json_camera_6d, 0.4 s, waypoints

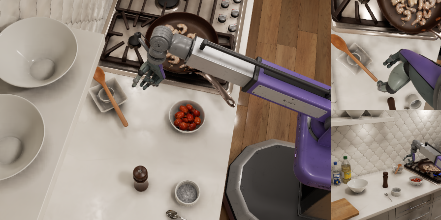R -95 -93 1508, -61 74 29, 45 2 89, 50, tips 15 15 121, 24 80 123, 7 80 123, -9 32 78, -18 32 70. Camera 1469, 3 -45 -89
{"arm": {"position": [-0.095, -0.093, 1.508], "rotation": [-0.655, -0.671, 0.347, 0.450, 0.022, 0.893], "gripper": 0.050, "thumb": [0.015, 0.015, 0.121], "index": [0.024, 0.080, 0.123], "middle": [0.007, 0.080, 0.123], "ring": [-0.009, 0.032, 0.078], "little": [-0.018, 0.032, 0.070]}}

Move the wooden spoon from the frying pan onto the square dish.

{"arm": {"position": [-0.092, -0.097, 1.504], "rotation": [-0.655, -0.664, 0.361, 0.457, 0.032, 0.889], "gripper": 0.055, "thumb": [0.015, 0.013, 0.121], "index": [0.024, 0.082, 0.123], "middle": [0.007, 0.083, 0.123], "ring": [-0.009, 0.031, 0.077], "little": [-0.018, 0.032, 0.070]}}
